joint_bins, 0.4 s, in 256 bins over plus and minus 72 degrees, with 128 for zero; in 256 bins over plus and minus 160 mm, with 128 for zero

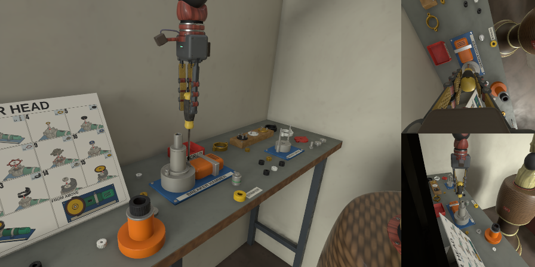R joints 15 10 27 87 0 55 107, 586 -151 239, 0 0 -100, -84 54 0, 31. Torso joints 264. Camera 212 401 411, 49 -80 -36, -85 -53 3

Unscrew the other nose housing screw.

128 129 129 128 128 126 151 42 128
